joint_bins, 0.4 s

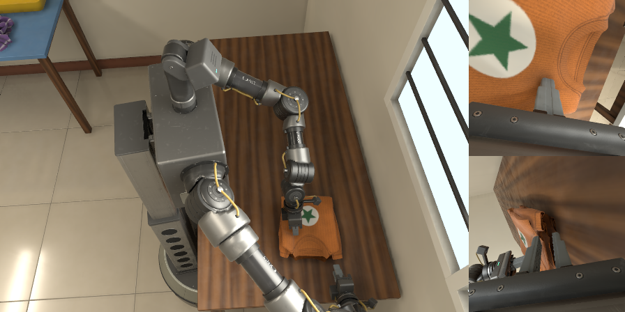R joints 59 61 -113 71 -7 52 -53, 456 -386 65, 12 84 -52, -6 -52 -85, 20. L joints 70 -19 -113 78 -47 -19 -10, 354 -217 64, 3 -38 -92, -20 -91 37, 0. Torso joints 835. Base. Camera 95 -693 1427, 6 53 -85, 98 -18 -4

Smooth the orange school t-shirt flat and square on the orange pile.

118 119 137 117 134 138 135 46 128 128 128 128 128 128 128 2 128 128 128 128
